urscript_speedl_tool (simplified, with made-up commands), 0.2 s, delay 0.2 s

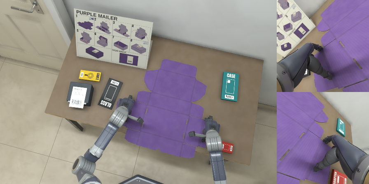R 346 1483 279, -1 100 -5, 27 5 96, 96, tips 15 -12 123, 23 105 124, 6 106 125, -10 40 66, -21 39 60. L -62 1483 390, -1 100 -4, -26 -5 -96, 96, tips 15 12 123, 23 -106 124, 6 -107 125, -10 -40 66, -21 -39 60. Base. Camera 2279, -1 95 32, 100 1 0

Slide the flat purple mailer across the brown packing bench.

right: speedl(in_tool([-0.012, 0.019, -0.113, 0.00, 0.00, 0.00]), a=5)
right: rq_move(0)
right: set_thumb([0.000, 0.000, 0.000])
right: set_index([0.000, 0.000, 0.000])
right: set_middle([0.000, 0.000, 0.000])
right: set_ring([0.000, 0.000, 0.000])
right: set_little([0.000, 0.000, 0.000])
left: speedl(in_tool([-0.007, -0.018, -0.115, 0.00, 0.00, 0.00]), a=5)
left: rq_move(0)
left: set_thumb([0.000, 0.000, 0.000])
left: set_index([0.006, 0.001, 0.000])
left: set_middle([0.002, 0.006, 0.001])
left: set_ring([0.000, 0.000, 0.000])
left: set_little([0.000, 0.000, 0.000])
set_base([0.000, 0.000, 0.00])
